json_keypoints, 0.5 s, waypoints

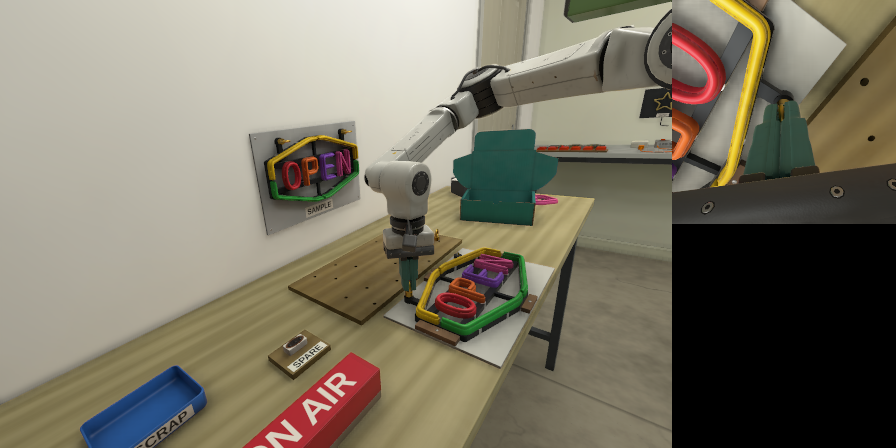R 701 133 40, 0 0 -100, 72 69 0, 4. Base. Camera 391 653 396, 66 -67 -33, -73 -68 -9
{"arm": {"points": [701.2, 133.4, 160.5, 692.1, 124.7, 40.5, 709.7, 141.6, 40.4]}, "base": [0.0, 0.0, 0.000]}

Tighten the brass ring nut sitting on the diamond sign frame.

{"arm": {"points": [702.6, 133.0, 160.0, 693.0, 137.5, 40.0, 711.5, 128.7, 40.0]}, "base": [0.1, 0.0, 0.000]}
